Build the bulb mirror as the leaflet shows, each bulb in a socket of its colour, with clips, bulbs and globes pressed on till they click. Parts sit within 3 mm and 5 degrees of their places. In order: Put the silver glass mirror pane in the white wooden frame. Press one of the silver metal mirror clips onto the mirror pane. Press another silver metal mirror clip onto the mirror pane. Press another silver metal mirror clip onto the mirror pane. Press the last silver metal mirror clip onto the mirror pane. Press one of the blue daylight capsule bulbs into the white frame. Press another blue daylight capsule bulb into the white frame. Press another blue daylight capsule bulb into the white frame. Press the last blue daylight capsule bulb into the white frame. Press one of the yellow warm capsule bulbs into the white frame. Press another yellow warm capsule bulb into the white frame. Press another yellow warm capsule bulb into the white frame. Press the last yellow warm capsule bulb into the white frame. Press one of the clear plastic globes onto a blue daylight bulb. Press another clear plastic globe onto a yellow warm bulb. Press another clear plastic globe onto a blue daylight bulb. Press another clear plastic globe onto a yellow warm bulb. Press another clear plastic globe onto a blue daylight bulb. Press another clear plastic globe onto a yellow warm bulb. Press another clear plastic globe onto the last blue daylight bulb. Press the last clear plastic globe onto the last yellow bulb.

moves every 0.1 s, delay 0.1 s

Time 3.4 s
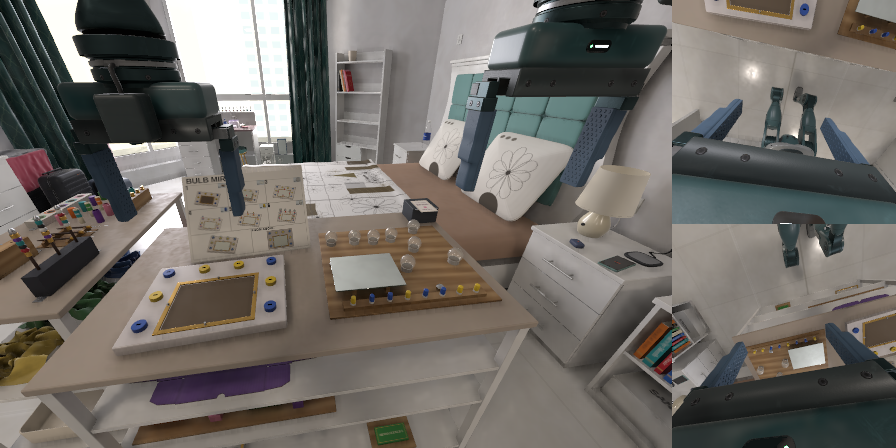C529 R548525315500600500400500490110e603489267 L457534315500600499599500510110e402491266 E494529

B564505507
B559504506
B552503506
B544503506
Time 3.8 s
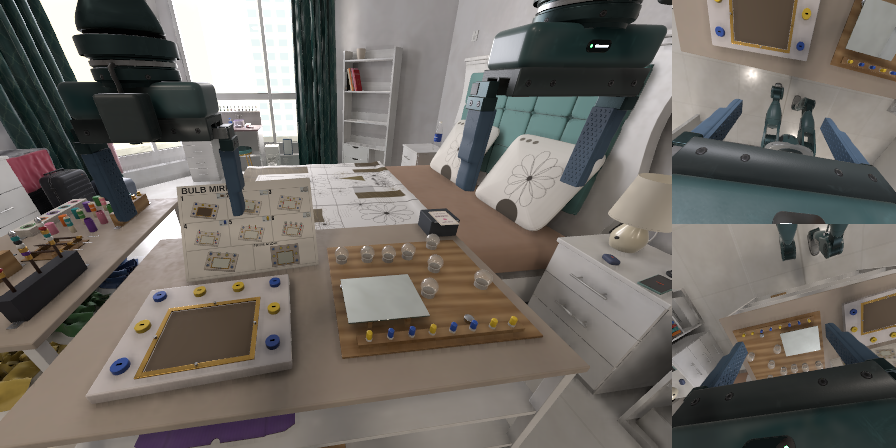C529 R548525315500600500400500490110e603489266 L457534315500600499599500511110e402491265 E494529

B533502504
B522501502
hold
hold
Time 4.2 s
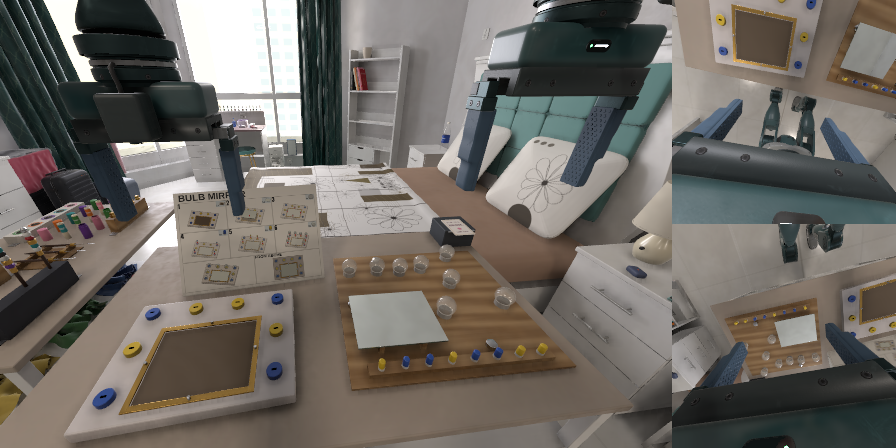C529 R548525315500600500400500490110e603489266 L457534315500600499599500511110e402491265 E494529

hold
hold
hold
hold
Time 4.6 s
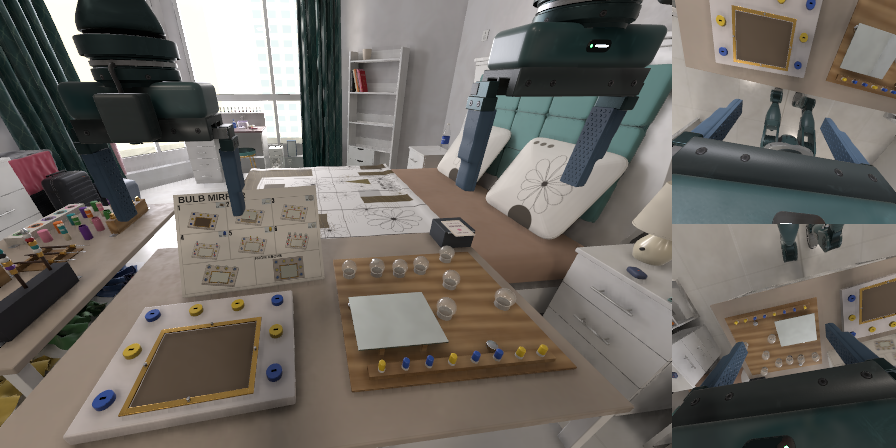C529 R548525315500600500400500490110e603489267 L457534315500600499599500510110e402491266 E494529

hold
hold
R500500501
R500500503501500501500
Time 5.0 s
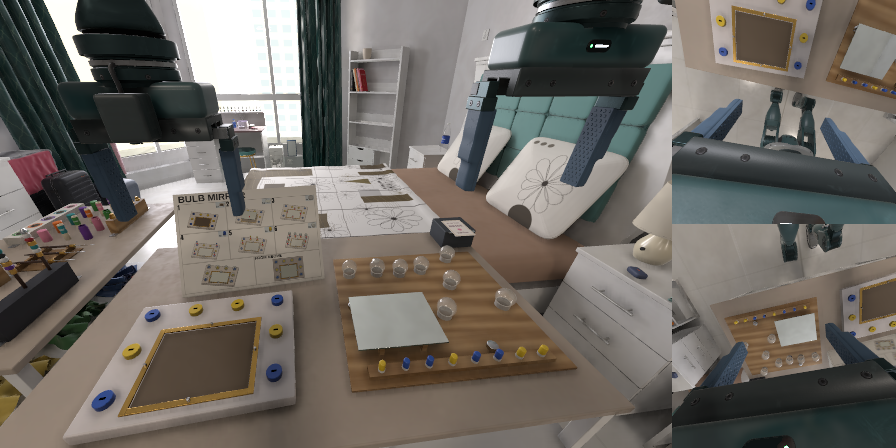C529 R548525315500600500400500490110e603489266 L457534315500600499599500510110e402491266 E494529

R501501505503500502500
R502501508505499503500
R502501511507499504500
R502500515508499505500
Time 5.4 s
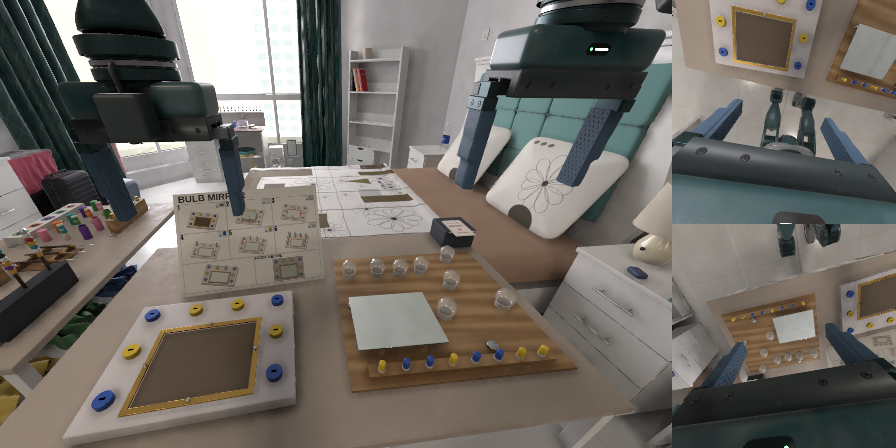C529 R549525317498600504401498490110e604490266 L457534315500600499599500511110e402491266 E494529

R503499518510499506500e509505494
R504499521512499507500e511507492
R505498523514498507500e513509493
R506496526516497507500e514512493
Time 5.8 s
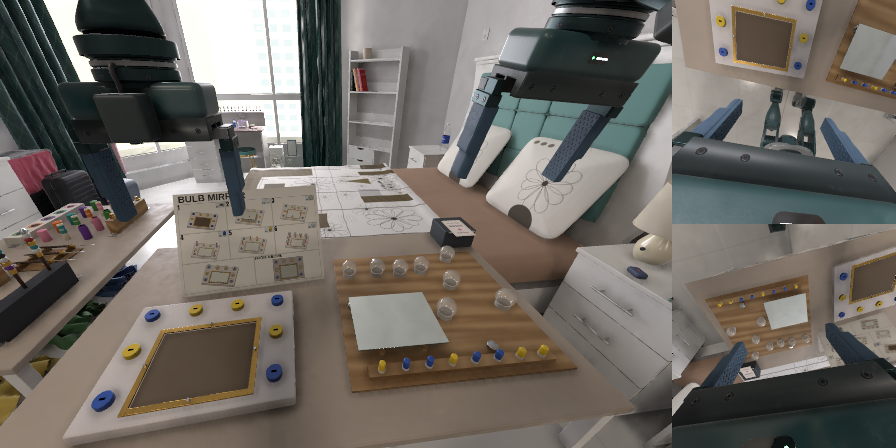C529 R550525324489598518401491488110e608493264 L457534315500600499599500510110e402491266 E494529

R507493528518497508500e515513492
R508491529520497508500e516516492
R509487530522496508500e517517492
R510485530523496508500e517519491
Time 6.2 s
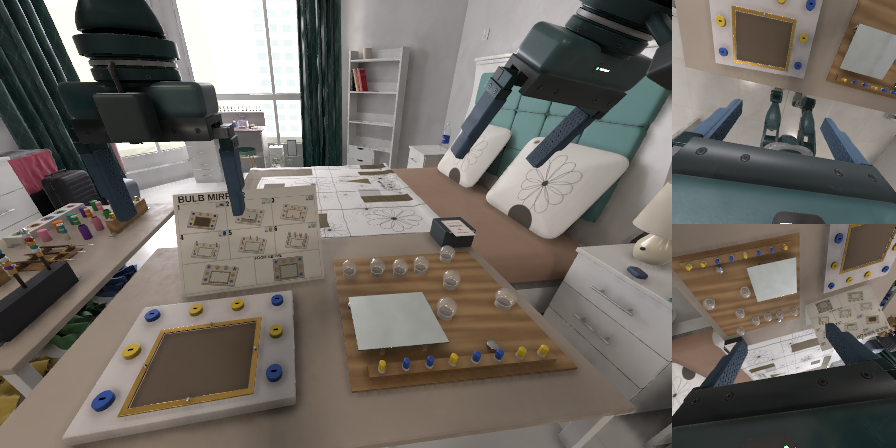C529 R553522336478588541403485480110e614498261 L457534315500600499599500511110e402491266 E494529

R511481530525496507500e518521491
R512478528527495506500e518524491
R513474526529495505500e518526491
R514471523531495505500e517529491
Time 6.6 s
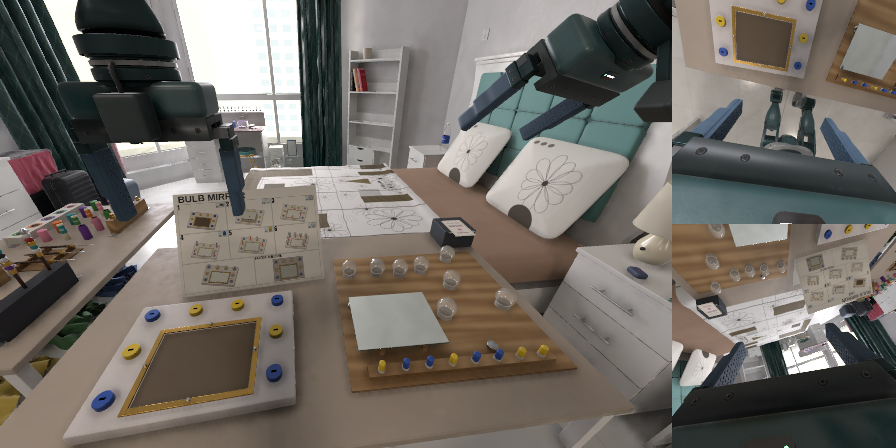C529 R557515348466566567407485467110e621507258 L457534315500600499599500510110e402491266 E494529

R515468518533494504500e516530491
R515465512535494503500e515533491
R514462506536495502500e514535493
R512462498537495502500e512537494
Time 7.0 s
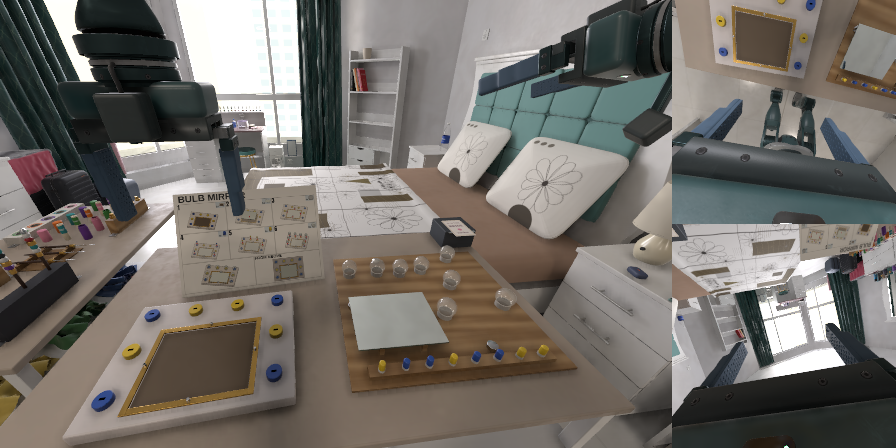C529 R564502356456526586411499455110e628519254 L457534315500600499599500511110e402491266 E494529

R511461490539495501500e510538495
R511463481540496500500e508541496
R510466473541497500500
R510470467542499499500
